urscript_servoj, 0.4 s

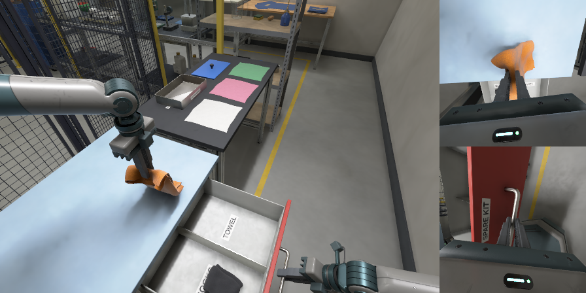R joints 17 64 -76 117 -147 22 92, 355 -227 733, 28 55 -79, -35 -71 -61, 12. L joints 101 40 -111 109 93 -74 -45, 573 206 1035, 0 0 -100, 93 -37 0, 15. Torso joints 815. Base. Camera 137 -3 1545, 73 -3 -69, -4 -100 0
servoj([0.3033, 1.1202, -1.3283, 2.0371, -2.5659, 0.3912, 1.6051]) # right
rq_move(231) # right
servoj([1.7581, 0.7040, -1.9316, 1.9053, 1.6315, -1.2968, -0.7816]) # left
rq_move(225) # left
set_torso([0.815])
set_base([0.000, 0.000, 0.0000])

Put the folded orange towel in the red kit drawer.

servoj([0.3045, 1.1224, -1.3281, 2.0401, -2.5622, 0.3920, 1.6074]) # right
rq_move(255) # right
servoj([1.8449, 0.5293, -1.8775, 1.8086, 1.7638, -1.3553, -0.2281]) # left
rq_move(239) # left
set_torso([0.814])
set_base([0.000, 0.000, 0.0001])
